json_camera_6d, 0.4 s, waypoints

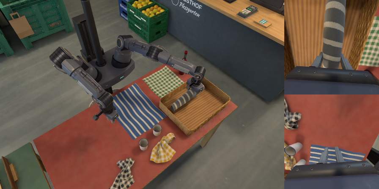R -195 160 1182, 1 59 81, -80 -49 36, 22. L 364 -10 1380, 0 57 82, -61 -65 45, 53. Base. Camera 1216, -1 -59 -80
{"right": {"position": [-0.195, 0.160, 1.182], "rotation": [-0.605, 0.646, -0.466, -0.796, -0.485, 0.362], "gripper": 0.022}, "left": {"position": [0.364, -0.010, 1.380], "rotation": [-0.795, 0.496, -0.349, -0.607, -0.654, 0.451], "gripper": 0.053}, "base": [0.000, 0.000, 0.000]}

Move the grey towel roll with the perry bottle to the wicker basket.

{"right": {"position": [-0.196, 0.160, 1.182], "rotation": [-0.605, 0.646, -0.465, -0.796, -0.485, 0.362], "gripper": 0.022}, "left": {"position": [0.364, -0.002, 1.387], "rotation": [-0.795, 0.496, -0.350, -0.607, -0.654, 0.451], "gripper": 0.043}, "base": [0.000, 0.000, 0.000]}
